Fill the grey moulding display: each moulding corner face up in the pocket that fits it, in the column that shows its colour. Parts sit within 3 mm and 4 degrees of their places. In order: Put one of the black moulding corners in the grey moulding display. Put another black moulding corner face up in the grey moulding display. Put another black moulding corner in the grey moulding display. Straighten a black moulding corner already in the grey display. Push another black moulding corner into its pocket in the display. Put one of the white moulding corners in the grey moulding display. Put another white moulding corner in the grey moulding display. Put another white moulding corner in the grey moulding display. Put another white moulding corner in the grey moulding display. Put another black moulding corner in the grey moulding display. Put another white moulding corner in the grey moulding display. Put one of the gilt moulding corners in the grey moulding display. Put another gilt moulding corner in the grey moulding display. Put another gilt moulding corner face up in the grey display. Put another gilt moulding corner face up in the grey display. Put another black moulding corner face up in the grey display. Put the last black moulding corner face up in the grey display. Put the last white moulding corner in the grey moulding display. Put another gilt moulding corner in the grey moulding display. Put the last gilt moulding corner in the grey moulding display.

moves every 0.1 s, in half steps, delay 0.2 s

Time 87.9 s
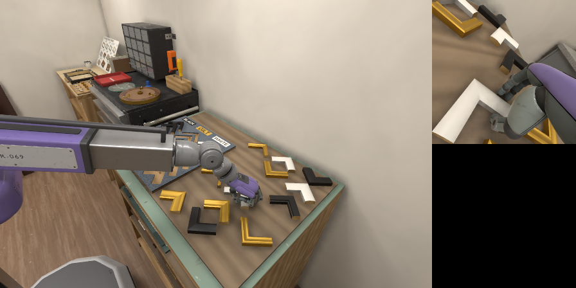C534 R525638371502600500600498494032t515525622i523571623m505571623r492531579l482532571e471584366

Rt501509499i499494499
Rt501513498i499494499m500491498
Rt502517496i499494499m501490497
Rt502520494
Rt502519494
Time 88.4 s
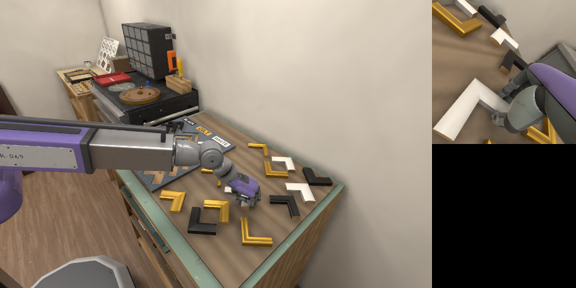C534 R525638371502600500600498494022t516530623i521567623m503566625r492531579l482532571e471584366

hold
hold
R498478499
R492454504
R464442526
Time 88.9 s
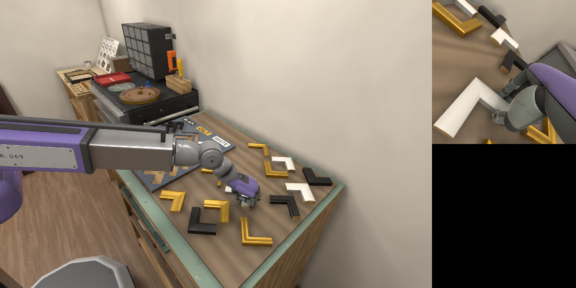C534 R525638371502600500600498494021t516531624i521567623m503566625r492531579l482532571e471584366

R433444553
R408460575502498501500
R398480583502496501500
R393494586500496500500
R393498586
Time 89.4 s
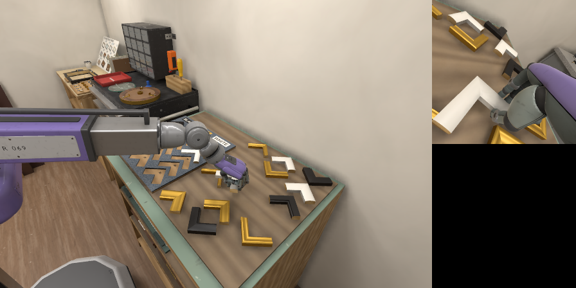C534 R513626381502600500600498494021t518531624i521568623m503566625r492531579l482532571e459574374

R393500586499496502500
R396500586
R398504583502496501500
R410510574
R432520555
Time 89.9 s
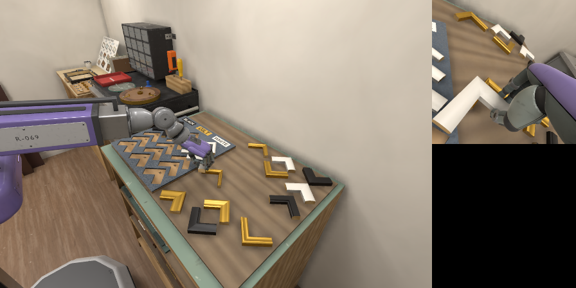C534 R484625404502600499600498497021t518531624i521568623m504566625r492531579l482532571e432573391

R458526536500498503500
R480518515
hold
R500498500
hold
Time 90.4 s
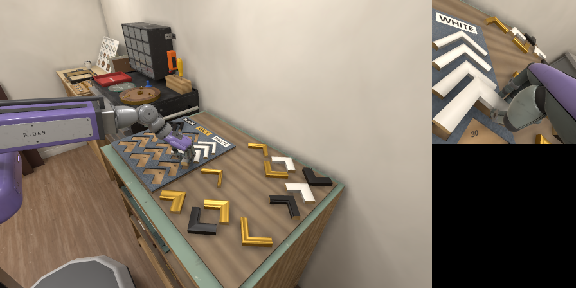C534 R468630417502600499600498499021t518531624i521568623m503566625r492531579l482532571e419576400

hold
hold
R500504497502496501500
R500510497502492501500
R500512497502492501500
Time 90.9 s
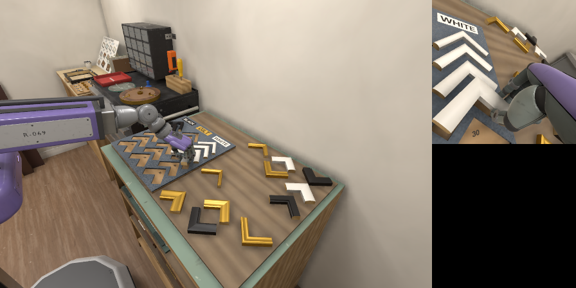C534 R468630417502600500600498499021t518531624i521568623m504566625r492531579l482532571e419576400

R500510497502492501500
R500512497
R501512498
R500510500
R498510499
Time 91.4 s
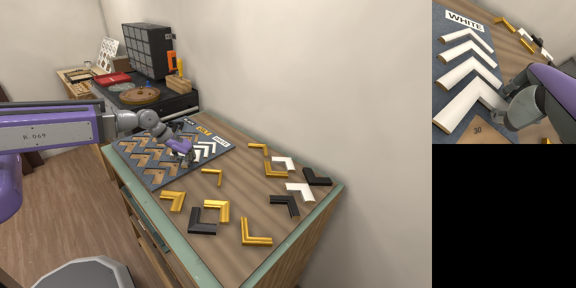C534 R468634417501600501600499505021t518531624i521568623m504566625r492531579l482532571e419579398

hold
hold
hold
R502500497500498500500
R502500494
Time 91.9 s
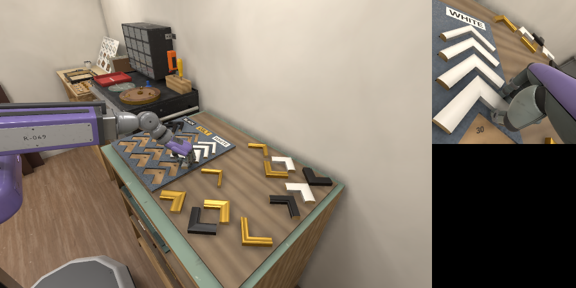C534 R468635417501600501600499505021t518531624i521568623m503566625r492531579l482532571e419581398

hold
hold
hold
Rt498501499i500496499m500495498
Rt500499500i500499500m500499500
R501502498i500501500m500501500
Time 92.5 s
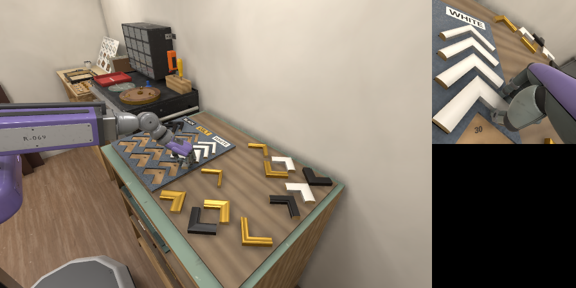C534 R469635417501600501600499506021t518531624i521568623m504566625r492531579l482532571e420581398

hold
Rt500500499i500502500m500502500
Rt500499500m500502500
Rt500495500i499505500m499506500
Rt498492499i501505500m501508499
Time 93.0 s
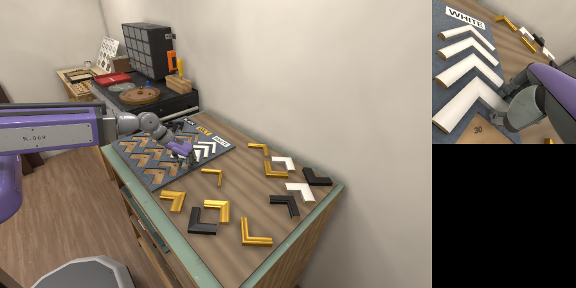C534 R469635417501600501600499506024t518529624i521569623m503567625r492531579l482532571e420581398

Rt497493498i502502499m502507498
R498500499t496495498i503499499m503503498
Ri502497500m502498499
Rt499501500i501497500m501496500
Rt500503500
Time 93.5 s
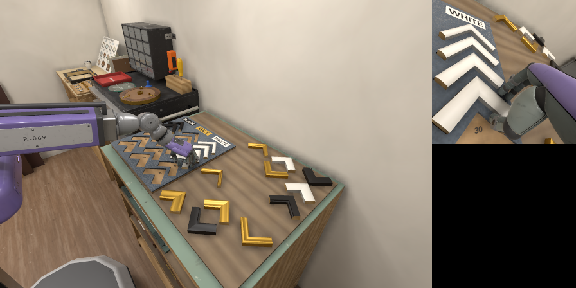C534 R469636416501600501600499506037t516522622i523573623m505574623r492531579l482532571e420581398

Rt500503501
hold
hold
R500488497t500498500i500502500m500502500
R500476497
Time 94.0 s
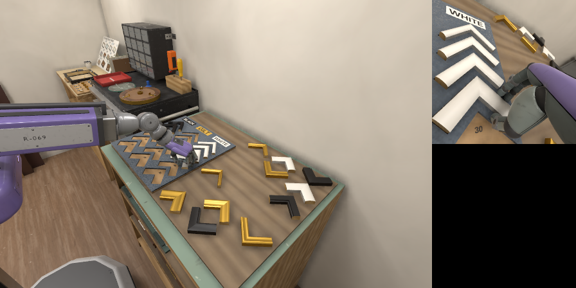C534 R469636417501600501600499506031t515524622i524570623m506570623r492531579l482532571e420581398

R501464496
R504456498
R524462512500504500500
R547474528500506500500
R564488537498510499500
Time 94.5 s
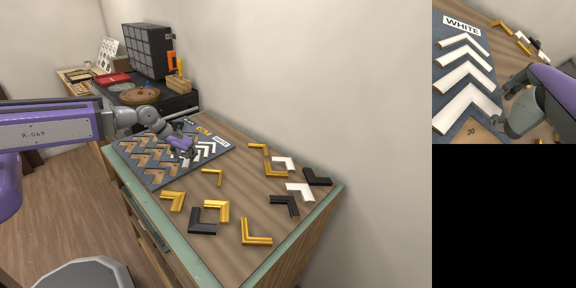C534 R469628416501600501600499506035t515522622i524572623m506572623r492531579l482532571e420575397

R570494539500510497500
R560498532500508497500
R542498520500506500500
R520498509500504500500
R506498502
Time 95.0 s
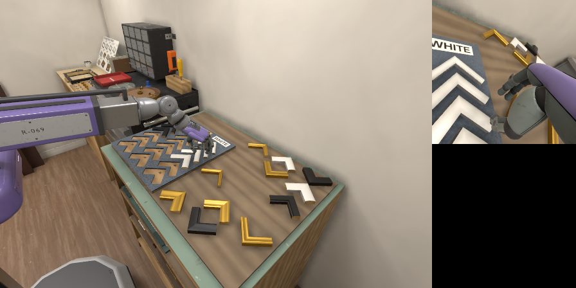C534 R485625426501600500600499498035t515522622i524572623m506572623r492531579l482532571e435573408

hold
hold
B500498500
B502491500
B504481500
B506472500
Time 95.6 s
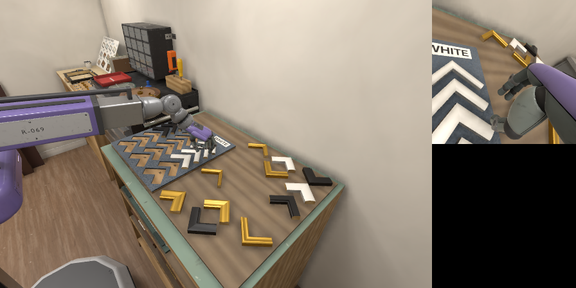C534 R487625426501600500600499497035t515522622i524572623m506572623r492531579l482532571e438573410

B508463500
B510455500
B511448500
B512443500
B513438500
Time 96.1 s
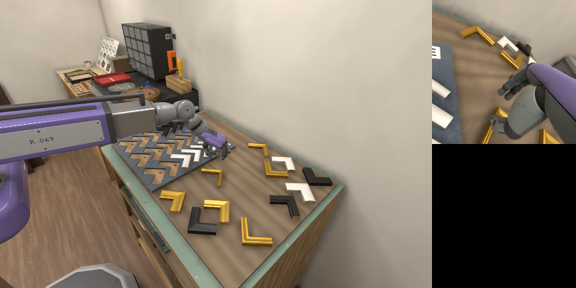C534 R503625414501600500600499497035t515522622i524572623m506572623r492531579l482532571e451573399

B513436500
B514433500
B514433500
B513436500
B513438500
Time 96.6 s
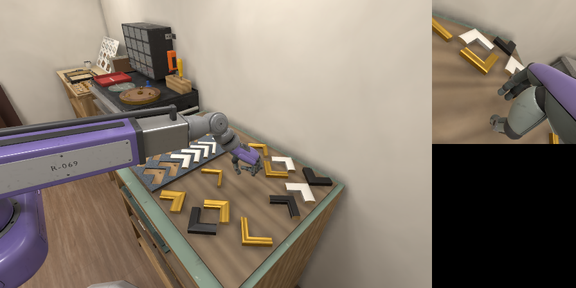C534 R530625391501600500600499497035t515522622i524572623m506572623r492531579l482532571e477573377

B512442500
B511448501
B510455501
B508463500
B506471500
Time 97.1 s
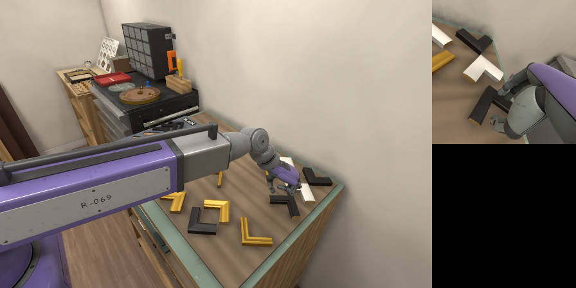C534 R555625370501600500600499497035t515522622i524572623m506572623r492531579l482532571e503573355

B504480500
B502490500
hold
hold
hold
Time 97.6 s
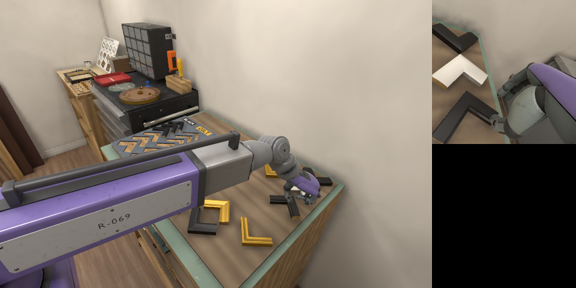C534 R564625362501600500600499497035t515522622i524572623m506572623r492531579l482532571e514573346

hold
R500502497
R501516496
R502532494
R502540494
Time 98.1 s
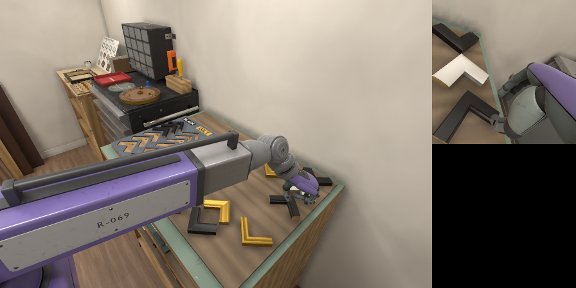C534 R564626363501600500600499497035t515522622i524572623m506572623r492531579l482532571e514573346

R500540493
R499534494
R500526497
R500516497
R500510497
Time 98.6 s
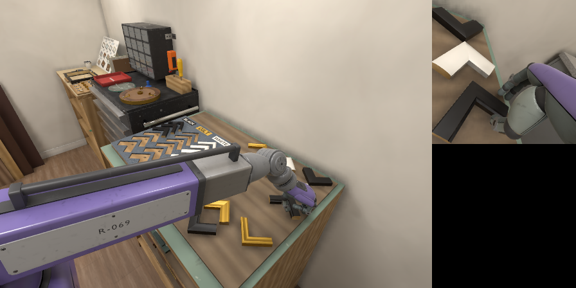C534 R564636361501600500600499497035t515522622i524572623m506572623r492531579l482532571e514581345

hold
R500500500
hold
hold
Rt502509500i498494500m498493500
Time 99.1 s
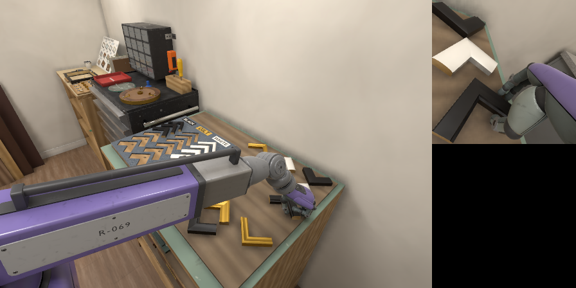C534 R564638361501600500600499497035t515522622i524572623m506572623r492531579l482532571e514584345

Rt502511500m498493501
Ri498494500m498493501
Rt501507500i499494500m499492500
Rt501510498m499490498
Rt502514497i499494499m500489497
Rt502519495i499490498
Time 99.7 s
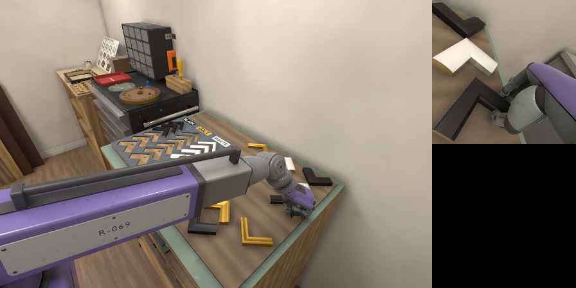C534 R564638362501600500600499497023t516529623i521567623m504566624r492531579l482532571e514584346

Rt502521493m501491497
Rt502521493
Rt501521493
hold
hold
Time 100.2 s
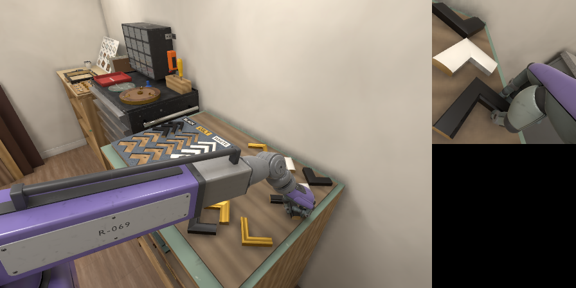C534 R564638361501600500600499497021t516530623i521566623m503565625r492531579l482532571e514584345

R500478497
R493454503
R466442525
R431444550
R408460570
R397480577
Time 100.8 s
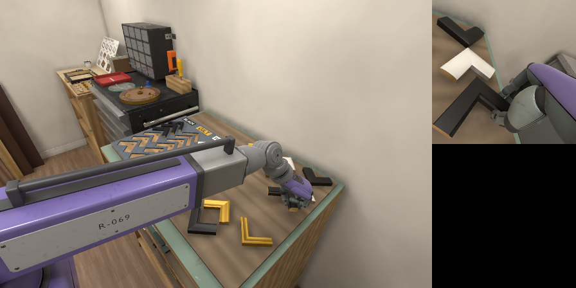C534 R559629365501600500600499497021t516530624i520566623m503565625r492531579l482532571e512577347

R392494581
R391498580
R391500580
R392500581
R392500581502498501500
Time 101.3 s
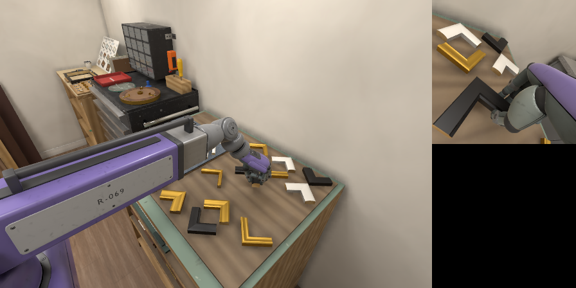C534 R531625386502600500600498497021t516530624i520566623m503565625r492531579l482532571e488573363

R391500583
R392500581
R392500581
R392500581
R392500581
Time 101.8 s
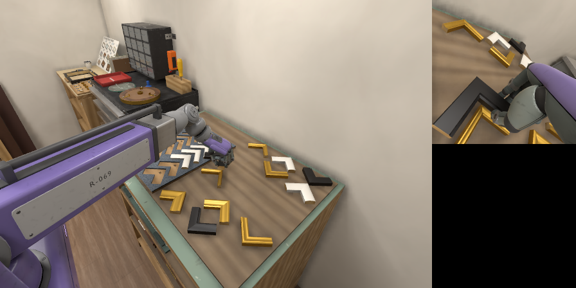C534 R502625408503600500600497497021t516530624i520566623m503565625r492531579l482532571e464573380

R393500579500498503500
R393500579
R394500582
R394500582
R391500583
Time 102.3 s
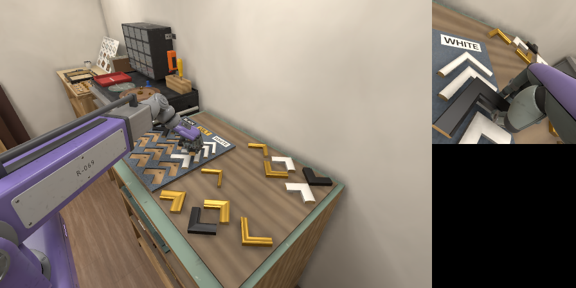C534 R473625430502600500600498498021t516530624i520566623m503565625r492531579l482532571e441573400

R392498581
R392498581
R395500580
R401504575502498501500
R409510568
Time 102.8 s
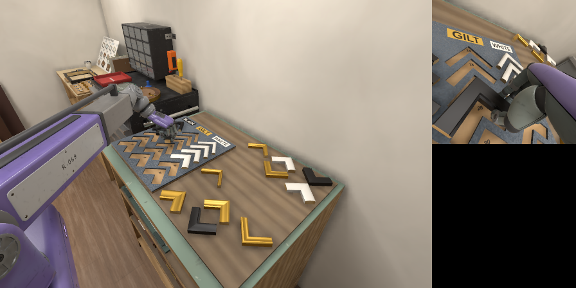C534 R444626452502600500600498498021t516530624i520566623m503565625r492531579l482532571e417574421

R431518550
R458524532
R482516512
hold
hold
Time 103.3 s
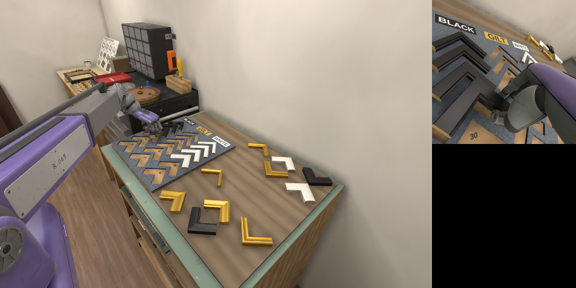C534 R425630466502600500600498499021t516530624i520566623m503565625r492531579l482532571e399577437

hold
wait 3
R503498500
hold
hold
hold
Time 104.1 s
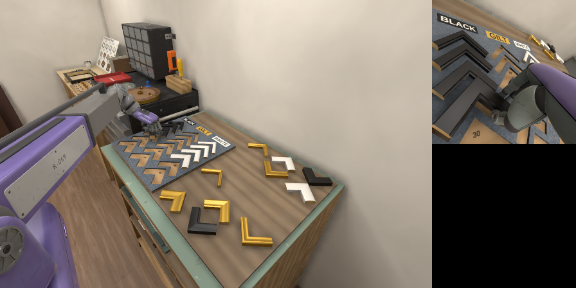C534 R425631466502600500600498499021t516530624i520566623m503565625r492531579l482532571e399578437

R501506496500498500500
R499514494502496501500
R498516496502496501500
R500512497
R501510498
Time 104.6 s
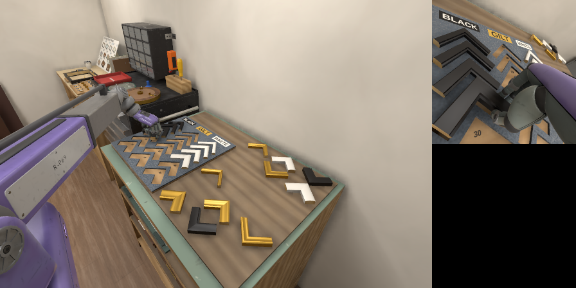C534 R425633466501600501600499501021t516530624i520566623m503565625r492531579l482532571e399579436

R501508498
hold
hold
hold
Rt499502499i500495499m500495498
R501500498t500501500i500501500m500501500
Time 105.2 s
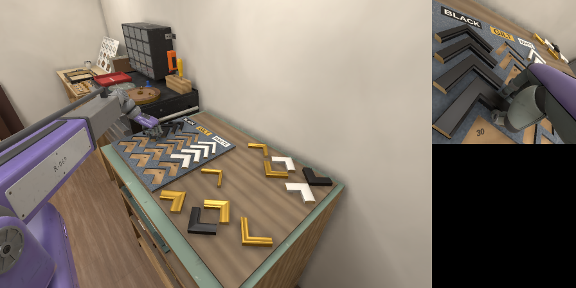C534 R425635466501600501600499501021t516530624i520566623m503565625r492531579l482532571e399582436

Rt500500499i500501500
Rt500501500i500501500
Rt500500499i500501500m500501500
Rt500499500
Rt500495500i499504500m499505500
Rt500493500i501505500m501507499
Rt499494499i502503500m502506498
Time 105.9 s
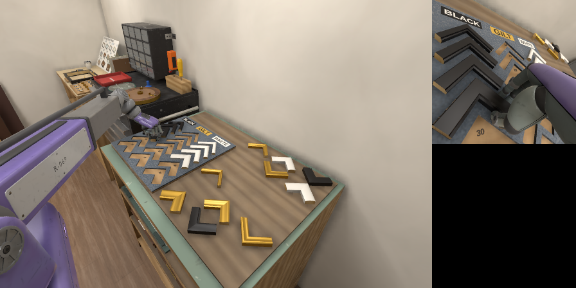C534 R425635466501600501600499501025t516528623i521568623m503567625r492531579l482532571e399582436

Rt499496498i503499499m503501498
R500496497t499499498m502498499
R501486496t499498500i501502500m501501500
R501472496i501504500m501503500
R501460496
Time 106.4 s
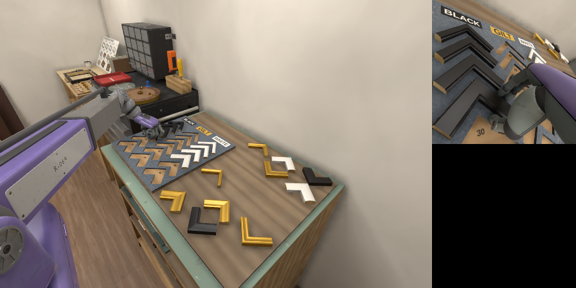C534 R425635466501600501600499501035t515522621i523571623m506572623r492531579l482532571e399582436

R514456490m500501500
R557464481
R598478471500502500500t500501500
R618488463
R626494459500502500500
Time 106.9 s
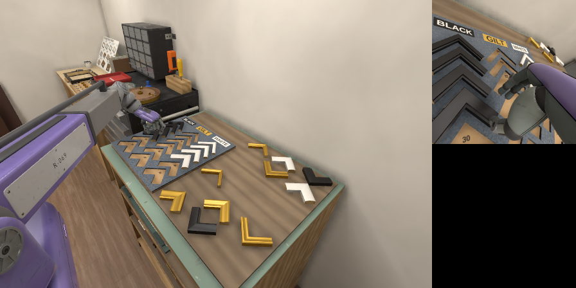C534 R430627464501600501600499501040t515520622i524575623m506575623r492531579l482532571e404574434

R627496457
R627498457498502499500
R627498457
R630498457501502498500
R627498457501504498500
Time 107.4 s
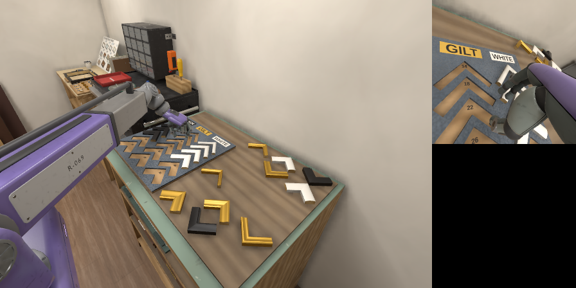C534 R463625454500600500600500499039t515521622i524575623m506575623r492531579l482532571e432573425

R627498457
R627498457
R629498456500502497500
R627498457
R626498459501502498500
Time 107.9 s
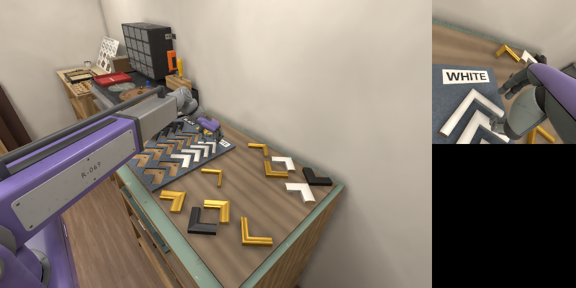C534 R498625443500600500600500498039t515521622i524575623m506575623r492531579l482532571e461573416

R625496458
R626496456498502499500
R627498457
R626498459501502498500
R627498457501504498500
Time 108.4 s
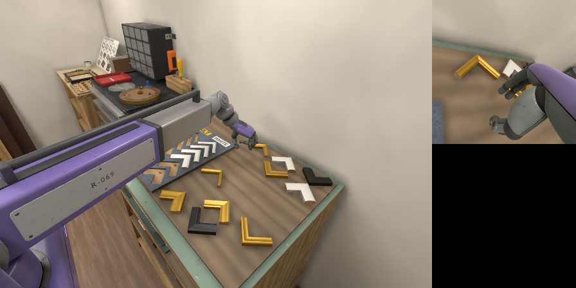C534 R532625431500600500600500496039t515521622i524575623m506575623r492531579l482532571e491573407

R625500458
R616508459
R603518464
R569526475500502497500
R539528486
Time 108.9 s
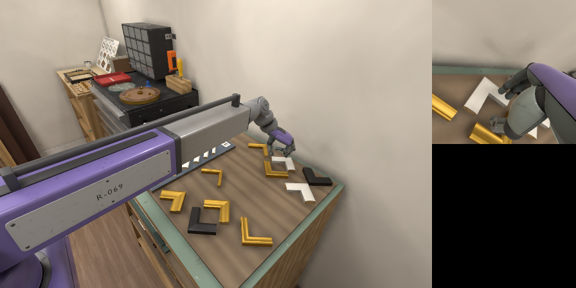C534 R566626421500600500600500494039t515521622i524575623m506575623r492531579l482532571e521574400

R513518495
hold
R500498497
hold
hold
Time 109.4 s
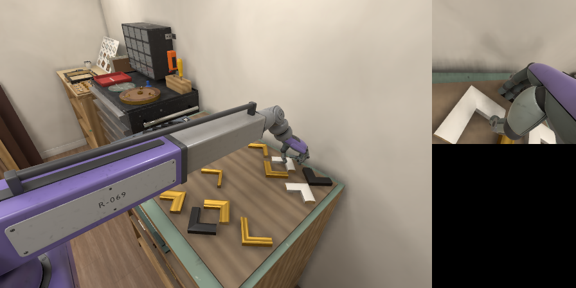C534 R577632418501600499600499493039t515521622i524575623m506575623r492531579l482532571e530579398

hold
R498496499
hold
R497498498
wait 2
R501508498
R501518498
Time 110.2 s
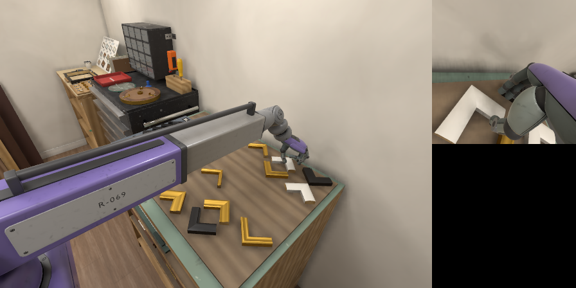C534 R576632418502600499600498493039t515521622i524575623m506575623r492531579l482532571e530579398

R501522498
R500520497
R500516497
R500512497
hold
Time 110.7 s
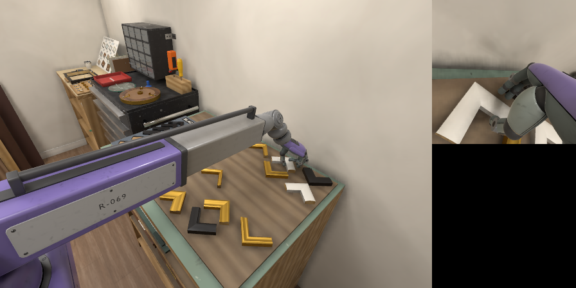C534 R577637418501600499600498493039t515521622i524575623m506575623r492531579l482532571e530583398

hold
hold
Rt502511500i497494500m498493501
hold
Ri498494500m499492500
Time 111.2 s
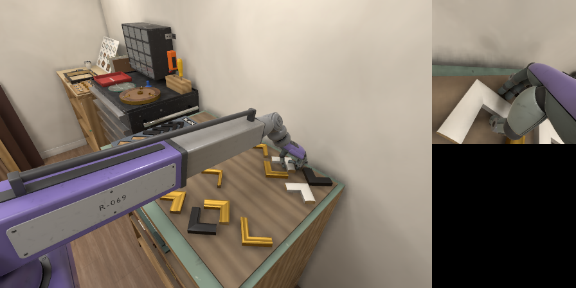C534 R577638418501600499600498493038t515521622i524574623m506574623r492531579l482532571e530585398

Rt501507499i500494500m500490499
Rt501511498i500494500m500490498
Rt501515497i500494500
Rt502520495i500494500m500491498
Rt502522494i500493499
